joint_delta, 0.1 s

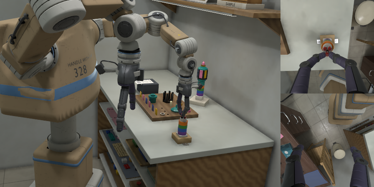R joints 135 40 -106 124 -83 35 81, 313 -265 354, 0 0 -100, 0 100 0, 126, tips 0 -74 146, 0 74 147. L joints 100 33 -120 85 -67 10 -99, 440 313 139, 0 1 -100, 50 -87 -1, 5, tips 0 11 145, 0 -11 146. Torso joints 537. Base. Camera 489 -1042 701, -17 93 -34, 98 20 5

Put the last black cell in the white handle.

L491499499496507494499495t500491496i500514493 B500500500
